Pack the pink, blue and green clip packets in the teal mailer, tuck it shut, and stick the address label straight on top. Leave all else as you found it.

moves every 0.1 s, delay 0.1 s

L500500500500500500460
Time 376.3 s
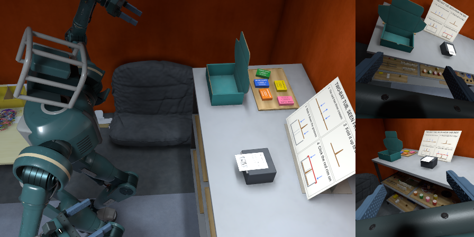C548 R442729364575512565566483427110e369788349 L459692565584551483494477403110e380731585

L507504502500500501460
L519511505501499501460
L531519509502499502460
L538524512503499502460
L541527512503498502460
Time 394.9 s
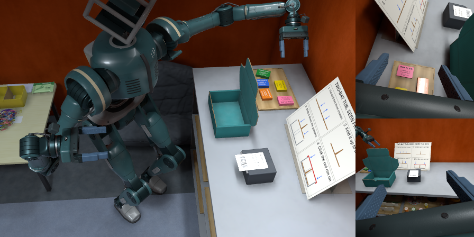C548 R444704411597512519521483404110e374763434 L627730548504571430400500494092e553708600

B501502498
B501502498
hold
B501501499
hold
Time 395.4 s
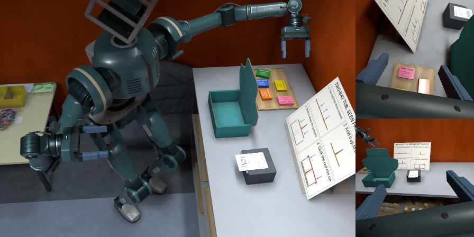C548 R445704412598512518520483404110e374763435 L629730547504571429400500495092e555708599

hold
hold
L504511496502501501500
L507524493504501502500
L505536492505500501500
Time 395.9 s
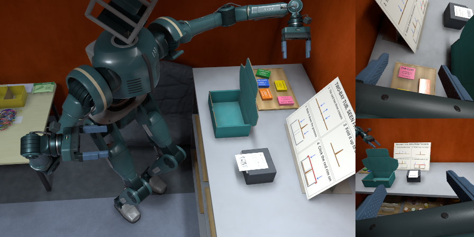C548 R444704412598512518520483404110e374763435 L630731547503572430400500495092e556708598

L502544494507500500500
L499547495509500500500
L499548496511500500500
L498547498513500500500
L497543499514500500500
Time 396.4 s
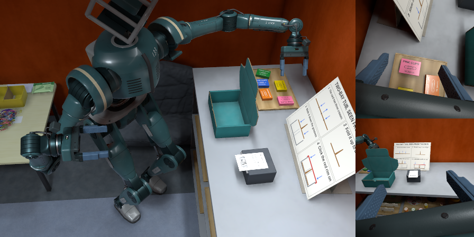C548 R445704412598512518520483404110e374763435 L630757543502583444400499496092e558714595

L497534500512500500500
L498523500508500500500
L499512500505500500500
hold
hold
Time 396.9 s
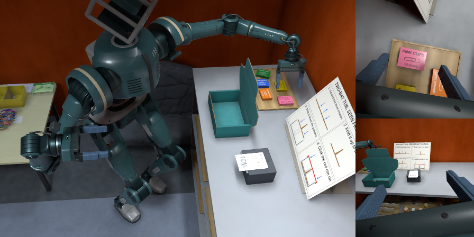C548 R445704412598512518520483404110e374763435 L629771543502591458400500496092e559716593

hold
L500512496
L500525491
L501533488
L501533489
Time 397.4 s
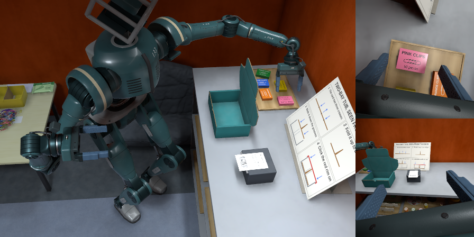C548 R445704412598512518520483404110e374763435 L629778541502591458400500496092e560719590

L500529492
L500521496
L500511498
hold
hold
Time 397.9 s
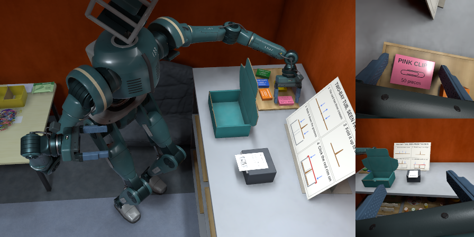C548 R445704412598512518520483404110e374763435 L630789538502591458400500496092e560723587

L500500500500500500474
hold
hold
hold
hold
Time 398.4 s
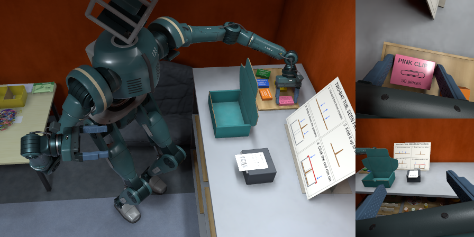C548 R445704412598512518520483404110e374763435 L630789538502591458400500496072e560723587

hold
hold
L500500500500500500495
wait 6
Le499509499
Le497513499
Le497513499
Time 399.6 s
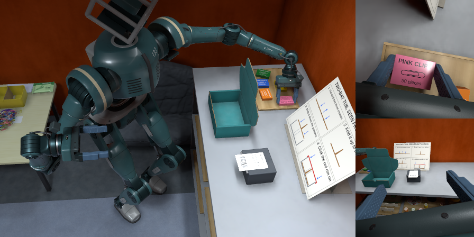C548 R445704412598512518520483404110e374763435 L630789538502591458400500496069e560726587

Le498511498
Le497512497
L500501500e497512497
Le497512497
L499501500500500501500e496512496
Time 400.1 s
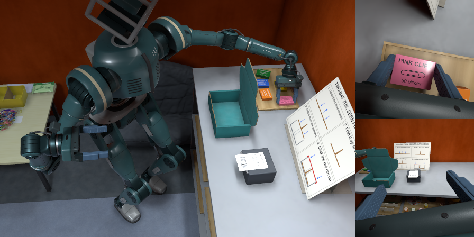C548 R445704412598512518520483404110e374763435 L630789538502591458400500496069e558731586

Le496512495
L500501500e497512493
Le498507495
hold
hold
